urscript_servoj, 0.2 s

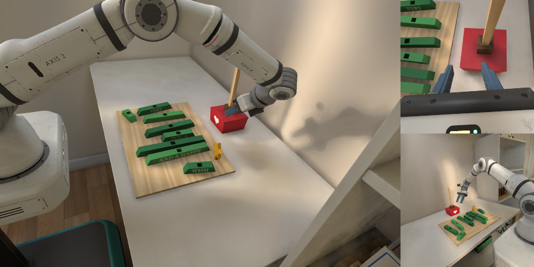R joints 13 56 65 38 79 54, 711 -11 115, -10 64 -76, 99 15 0, 50. Torso joints 481. Base. Camera 276 -553 529, 39 69 -61, 90 -43 9
servoj([0.2267, 0.9790, 1.1314, 0.6641, 1.3875, 0.9442])
rq_move(139)
set_torso([0.481])
set_base([0.000, 0.000, 0.0000])

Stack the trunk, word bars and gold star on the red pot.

servoj([0.2197, 0.9120, 1.2374, 0.5069, 1.3803, 0.7985])
rq_move(174)
set_base([0.000, 0.000, 0.0005])
